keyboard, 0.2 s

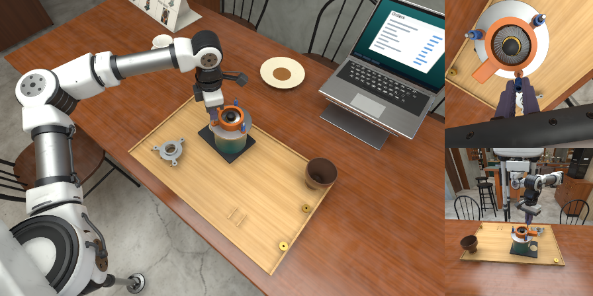R -42 607 478, 1 100 -1, 23 -1 -97, 12. Base. Camera 1537, -2 86 51, 100 2 0

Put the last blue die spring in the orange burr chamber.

> d2 x12
